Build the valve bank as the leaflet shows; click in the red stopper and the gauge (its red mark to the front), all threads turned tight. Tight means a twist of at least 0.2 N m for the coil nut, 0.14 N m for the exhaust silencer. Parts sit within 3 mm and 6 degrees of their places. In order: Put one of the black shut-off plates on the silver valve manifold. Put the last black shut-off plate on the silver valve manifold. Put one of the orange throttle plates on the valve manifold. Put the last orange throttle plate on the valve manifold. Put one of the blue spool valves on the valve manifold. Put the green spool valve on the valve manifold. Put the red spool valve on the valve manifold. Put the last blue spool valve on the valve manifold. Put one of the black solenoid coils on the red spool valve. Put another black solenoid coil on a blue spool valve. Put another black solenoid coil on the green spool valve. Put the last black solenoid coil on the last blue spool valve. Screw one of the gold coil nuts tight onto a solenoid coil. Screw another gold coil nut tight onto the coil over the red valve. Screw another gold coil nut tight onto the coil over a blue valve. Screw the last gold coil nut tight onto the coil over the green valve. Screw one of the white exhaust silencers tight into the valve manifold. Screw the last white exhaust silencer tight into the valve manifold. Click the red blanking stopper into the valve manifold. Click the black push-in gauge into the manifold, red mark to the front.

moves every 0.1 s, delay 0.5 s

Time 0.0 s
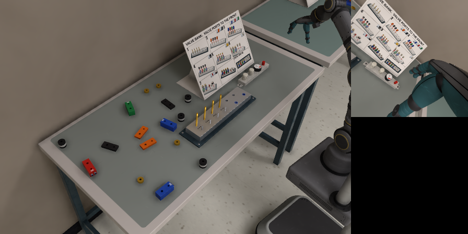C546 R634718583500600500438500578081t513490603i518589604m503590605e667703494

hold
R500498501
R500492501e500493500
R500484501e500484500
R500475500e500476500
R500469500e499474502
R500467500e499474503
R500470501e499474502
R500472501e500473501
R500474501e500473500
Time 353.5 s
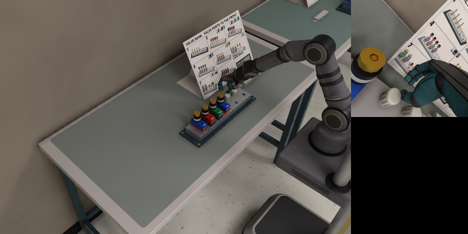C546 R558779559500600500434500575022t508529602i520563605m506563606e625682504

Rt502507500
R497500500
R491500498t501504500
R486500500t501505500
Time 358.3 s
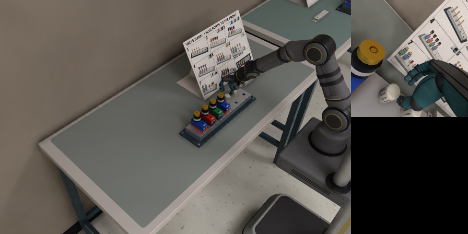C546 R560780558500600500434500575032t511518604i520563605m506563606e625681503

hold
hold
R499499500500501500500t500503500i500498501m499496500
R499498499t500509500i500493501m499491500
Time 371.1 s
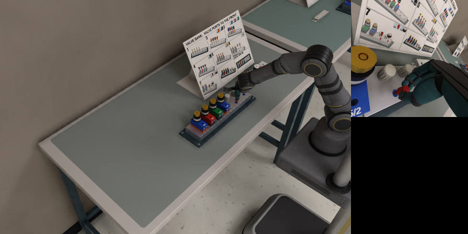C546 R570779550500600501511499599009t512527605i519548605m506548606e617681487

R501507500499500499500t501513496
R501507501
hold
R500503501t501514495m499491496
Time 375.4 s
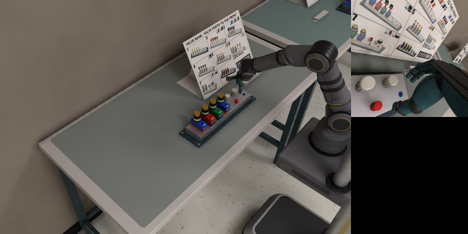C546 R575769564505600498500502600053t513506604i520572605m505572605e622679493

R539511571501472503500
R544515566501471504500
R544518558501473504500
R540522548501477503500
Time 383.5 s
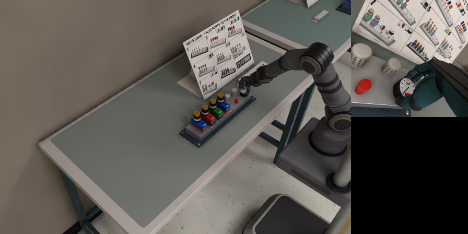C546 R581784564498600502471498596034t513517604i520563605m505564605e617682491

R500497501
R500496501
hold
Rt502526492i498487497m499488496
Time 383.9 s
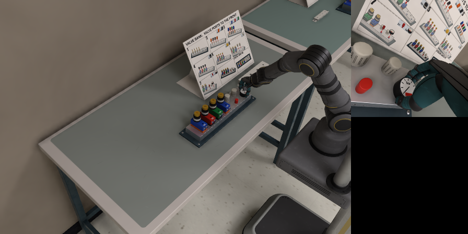C546 R581784564497600502471497596034t513517604i521563605m505563604e615683490

Rt502525493i498488498m499488497
Rt501524493m500489497
hold
Rt501512498i499494499m500494499
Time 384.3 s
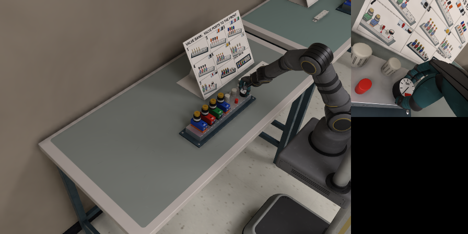C546 R581784564498600501471498596034t513517604i521563605m505564605e618682491

Rt501500500i500500499m499500500
Rt500499500i500501500m499501500
R501498501t500499500i500502500m500502500
Rt500499499i500502500m500502499
Rt500498500i500503500m500503500
Rt500493500i500506500m500506500
R500500500i500504500m501504500
Rt499499500i499500500m501499500
R500494500t499500500i499500500m501499500
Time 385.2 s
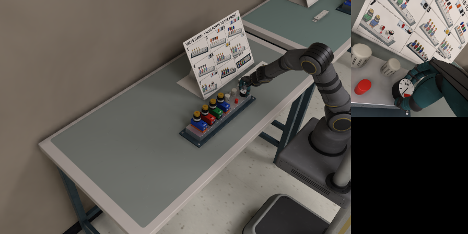C546 R581783564498600502471498596039t513514605i520565605m504565605e618681491

R500485500
R505473495m500501500
R513464488
R521459477499500499500
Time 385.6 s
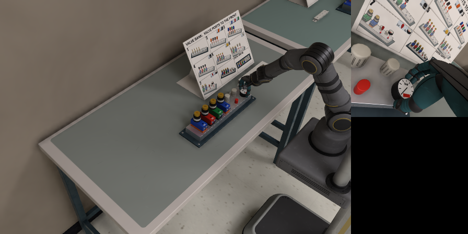C546 R581783564498600502471498596049t513508605i520570605m505570605e618681491

R527457470
R526463469498500498500
R523472474
R515483482
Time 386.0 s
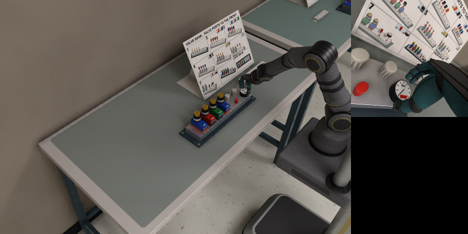C546 R581778564498600502471498596048t512509605i519570605m506569605e626677490

hold
hold
hold
hold
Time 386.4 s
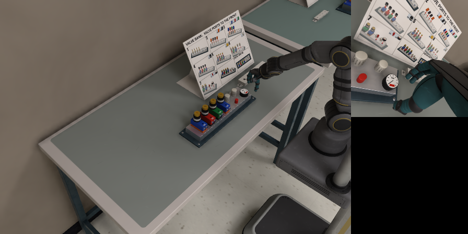C546 R589764554499600501471499596048t512509605i519570605m505570605e646671485

hold
hold
hold
hold
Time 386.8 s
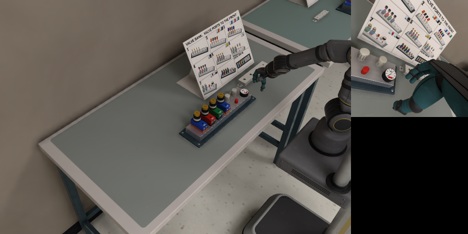C546 R592761551500600500471500596048t512509605i519570605m505570605e651670484

hold
hold
hold
hold
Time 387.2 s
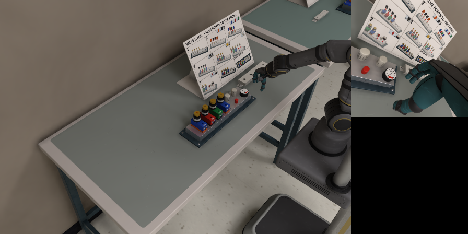C546 R592761551500600500471500596048t512509605i519570605m505570605e651670484

hold
hold
hold
hold
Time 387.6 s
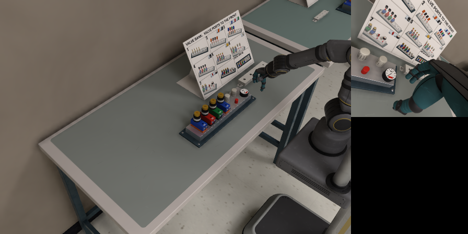C546 R592761551500600500471500596048t512509605i519570605m505570605e651670484

done
